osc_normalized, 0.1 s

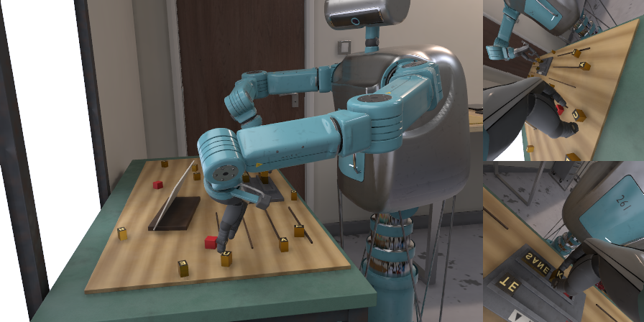R 383 -67 73, 15 1 -99, -99 2 -15, 9, tips 15 28 124, 16 60 126, 7 45 64. L 542 402 64, 24 -11 -96, 41 91 0, 27, tips 15 -18 124, 15 -76 125, 6 -44 74. Base. Camera 587 1141 401, -10 -97 -24, -99 12 -4

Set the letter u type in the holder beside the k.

[0.000, 0.000, -0.013, 0.000, 0.000, -0.007, 1.00, 0.000, 0.000, 0.000, 0.000, 0.000, 0.000, 0.000, 0.000, 0.000, 0.001, -0.006, -0.019, 0.000, 0.000, 0.000, 0.47, 0.000, 0.000, 0.000, 0.000, 0.007, 0.001, 0.000, 0.000, 0.000, 0.000, 0.000, 0.000]
